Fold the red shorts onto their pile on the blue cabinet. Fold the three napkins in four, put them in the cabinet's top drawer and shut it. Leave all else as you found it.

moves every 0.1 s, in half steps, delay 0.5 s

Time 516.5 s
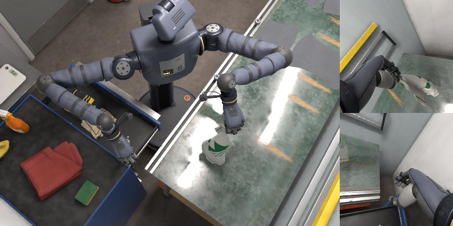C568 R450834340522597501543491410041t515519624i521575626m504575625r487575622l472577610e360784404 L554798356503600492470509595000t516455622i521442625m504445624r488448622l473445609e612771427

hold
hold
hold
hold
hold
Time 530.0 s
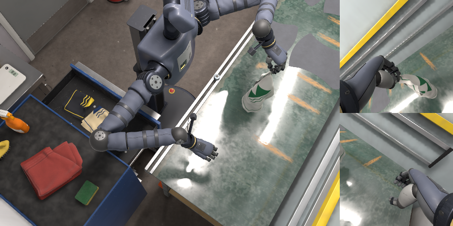C568 R534834344517597515589491456041t515519624i521575626m504575625r487575622l472577610e424784341 L609795425507600495420508559000t515455622i521442625m504445624r488448622l473446609e609772516

hold
R508502503503500499500 L507500498500496500500
R514506507505498498500 L518500498500492500500
R522510510508498496500 L527500495500488500500
R530510513510496497500 L535500491500486500500
R535512515512496496500 L539502491500482500500
R538514518515496495500 L543502492500480500500
R538516518515496495500 L543502492500480500500
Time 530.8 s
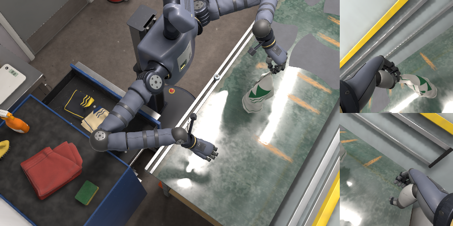C568 R535834345517597515589491456041t515519624i521575626m504575625r487575622l472577610e424785340 L609795425507600495419508558000t515455622i521442625m504445624r488448622l473446609e609772516

R538514518515496495500t500501500i500499500 L541502491501480498500
R538514520515496495500m500499500 L541502491499480497500
R538514520513496494500 L539502491498480499500
R538514520513496494500 L539502492500480500500
R537514522515496495500r500499500 L536502494500480500500
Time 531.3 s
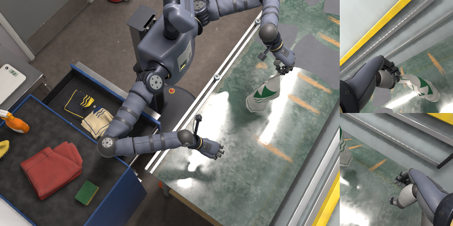C568 R542837348520595524590492458041t515519624i521575626m504575625r487575622l472577610e431792336 L617795423507600496412508548000t515455622i521442625m504445624r488448622l473446609e609772513

R538516520515496495500 L537504492501480498500e498492480
R538516520515496495500 L539506492501480498500
R537516522515496495500 L539506491500480500500
R537516522512498496500 L539508491498480499500
R539514522512498496500 L537510492498480499500
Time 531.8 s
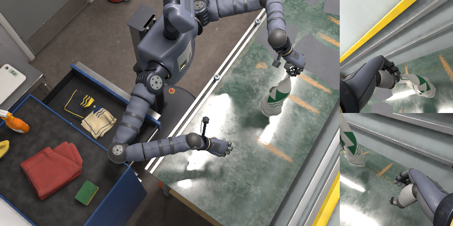C568 R554841354523589539592493461040t515520624i521574626m504574625r487575622l472577610e440801332 L630795420508600497405508529000t515455622i521442625m504445624r488448622l473446609e609771507

R539514522515496495500i500499500l500499500 L534510493500480500500
R536514523515496495500i499500500 L529510495500480500500
R534514523515496495500 L522510497501482498500
R534514525512498496500 L515508501501484498500
R533516527512498496500 L508508503500486500500
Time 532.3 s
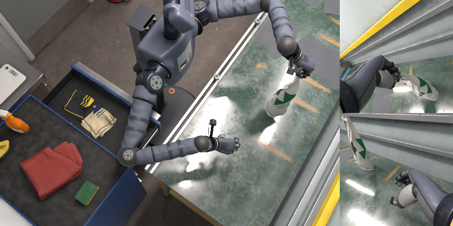C568 R564845361525582551593494463039t515520624i521574626m504574625r487574622l472577610e450810330 L640797418508600499401508510000t515455622i521442625m504445624r488448622l473446609e609771500

R532514528511500498500i501500500 L502508507500490500500
R532514528510500497500i501499500 L497508509
R534512529509500499500t500501500i501500500m500499500 L492508512500498500500
R534514531509500499500e536520506 L489508513500498500500
R532512530510500497500 L487508512500496500500
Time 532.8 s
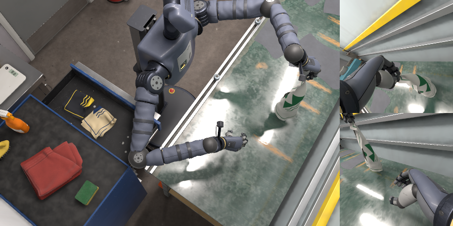C568 R574849367527573563594495466039t515520624i520574626m504574625r487574622l472576610e459818331 L648800417509600501401509493000t515455622i521442625m504446623r488448622l473446609e609772494

R531512532510500497500 L485510514e501500515
R531512532509500499500 L482510515500498500500e501498515
R529512533509500499500i500499500r500499500 L479508516500498500500
R529512532509502499500 L479510516
R527512533509502499500 L479510518500498500500
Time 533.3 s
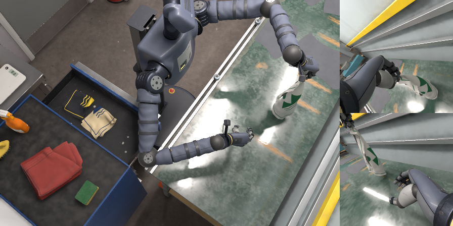C568 R584852375528566570594497466038t515520624i521573626m504573625r487574622l472576610e469826333 L647802419509600501401509487000t515455622i521442625m504446623r488448622l473446609e609773495

R527510533506502500500 L474512520e499492521
R525510532504504499500 L470512524e496480524
R524508534504504499500 L467512527e494478528
R524510534504504499500 L463514527e494478528
R523508531503504499500 L463514527e493476527
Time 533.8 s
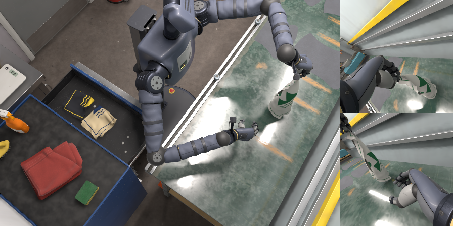C568 R592855384529559575594498466038t515520624i521573626m504573625r487574622l472576610e478832336 L642805423509600501402509485000t515455622i521442625m504446623r488448622l473446609e610773499

R518506528503504499500 L466514524e492476523
R514506522504502499500 L472510520e494486517
R510504514503502499500 L478506514
R506502506 L489504507
hold
